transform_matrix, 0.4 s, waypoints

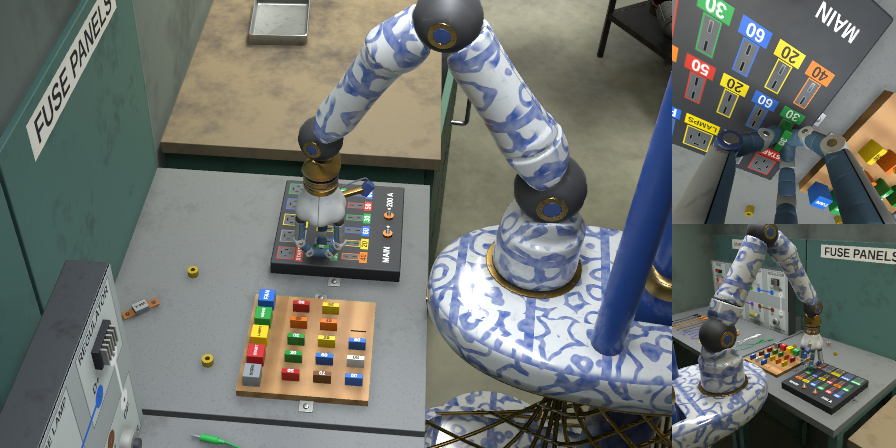R 432 -25 45, 0 0 -100, -10 99 0, 3, tips 0 -11 144, 5 7 143, -4 7 143. Base. Camera 181 1155 1212, 14 -72 -68, -98 -20 1
matrix: -0.995 -0.103 0.000 0.432 -0.103 0.995 0.002 -0.025 0.000 0.002 -1.000 0.045; gripper: 0.003; thumb: 0.000 -0.011 0.144; index: 0.005 0.007 0.143; middle: -0.004 0.007 0.143
base: 0.000 0.000 0.000

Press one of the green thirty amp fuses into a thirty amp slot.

matrix: -0.995 -0.104 -0.004 0.432 -0.104 0.995 0.001 -0.024 0.004 0.002 -1.000 0.047; gripper: 0.036; thumb: 0.000 0.014 0.127; index: -0.022 -0.011 0.116; middle: 0.021 -0.012 0.117
